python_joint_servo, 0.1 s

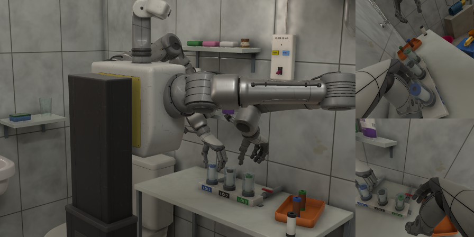R joints 71 71 -82 144 -147 66 -64, 452 -147 998, 7 38 -92, 99 -11 3, 57, tips 13 14 134, 25 87 135, 6 87 135, -11 88 131. L joints 105 36 -140 95 -144 -18 -122, 557 115 886, 0 0 -100, -14 99 0, 44, tips 14 -20 134, 24 -83 136, 4 -78 136, -11 -72 131. Torso joints 788. Base. Camera -857 -1099 1458, 69 70 -19, 71 -70 1
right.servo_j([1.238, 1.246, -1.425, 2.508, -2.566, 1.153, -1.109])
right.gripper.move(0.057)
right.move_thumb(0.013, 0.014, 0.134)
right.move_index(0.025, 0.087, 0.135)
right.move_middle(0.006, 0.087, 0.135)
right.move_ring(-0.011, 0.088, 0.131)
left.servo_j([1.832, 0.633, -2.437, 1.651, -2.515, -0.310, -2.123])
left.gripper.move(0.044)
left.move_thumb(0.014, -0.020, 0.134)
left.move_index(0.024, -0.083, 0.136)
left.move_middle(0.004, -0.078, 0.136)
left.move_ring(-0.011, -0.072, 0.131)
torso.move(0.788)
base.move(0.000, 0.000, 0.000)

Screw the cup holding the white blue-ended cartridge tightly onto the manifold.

right.servo_j([1.237, 1.246, -1.425, 2.506, -2.566, 1.151, -1.110])
right.gripper.move(0.058)
right.move_thumb(0.013, 0.015, 0.134)
left.servo_j([1.837, 0.627, -2.441, 1.651, -2.518, -0.320, -2.118])
left.gripper.move(0.042)
left.move_thumb(0.014, -0.022, 0.133)
left.move_index(0.023, -0.085, 0.136)
left.move_middle(0.005, -0.078, 0.135)
left.move_ring(-0.011, -0.074, 0.131)
